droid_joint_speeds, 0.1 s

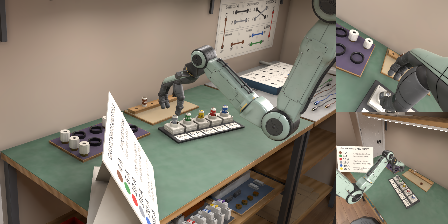R joints 5 8 114 -9 -86 14, 601 -65 108, 0 0 -100, 93 -36 0, 55, tips 19 19 149, 31 94 150, 8 93 150, -13 48 79. Torso joints 724. Base. Camera -130 1282 723, 45 -81 -38, -86 -51 8

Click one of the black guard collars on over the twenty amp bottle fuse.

[-0.43, 0.35, -0.48, -0.59, -0.10, 0.91, 0.52, 0.000, 0.000, 0.000, 0.000, 0.000, 0.000, 0.000, 0.000, 0.000, 0.000, 0.000, 0.000, 0.000, 0.000, 0.000, 0.00]
